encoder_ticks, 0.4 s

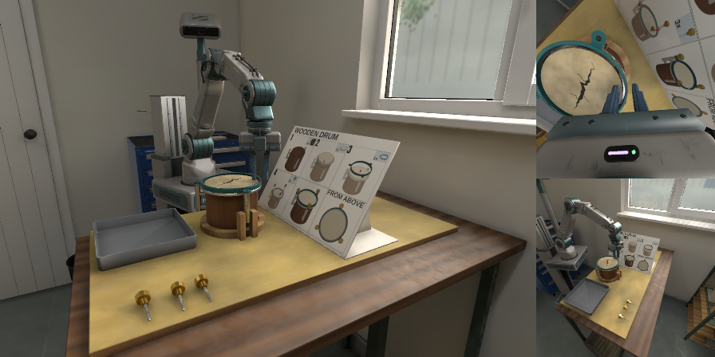R joints 11 29 -11 84 5 68 26, 587 -175 1027, 0 0 -100, 74 67 0, 22. Torso joints 482. Base. Camera 1157 -791 1252, -63 72 -27, 75 66 0
2172,2378,1927,2998,2109,2818,2339,22,482,0,0,2048

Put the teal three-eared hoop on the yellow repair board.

2172,2383,1927,3006,2110,2805,2338,22,482,0,0,2048
